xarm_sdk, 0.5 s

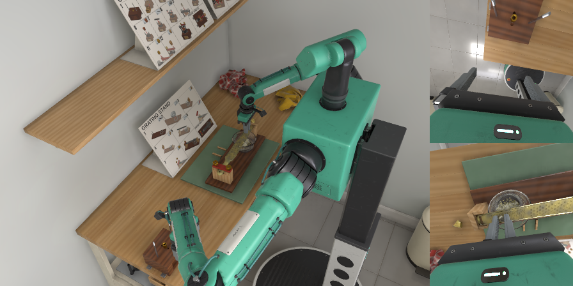R 514 -313 126, 0 1 -100, -5 100 1, 13. L 379 405 201, -1 0 -100, 1 -100 0, 110. Base. Camera -179 1010 1483, 40 -60 -69, -86 -51 -6
right.set_servo_cartesian([514.3, -313.3, 125.8, 179.7, 0.0, -176.9])
right.set_gripper_position(102)
left.set_servo_cartesian([378.9, 405.2, 201.1, 179.9, 0.5, 0.4])
left.set_gripper_position(850)
base.move(0.0, 0.0, 0.0)

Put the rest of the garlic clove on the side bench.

right.set_servo_cartesian([529.7, -363.9, 135.2, 180.1, -0.3, -182.6])
right.set_gripper_position(94)
left.set_servo_cartesian([378.7, 404.9, 201.1, 179.9, 0.5, 0.4])
base.move(0.1, 0.2, 0.0)
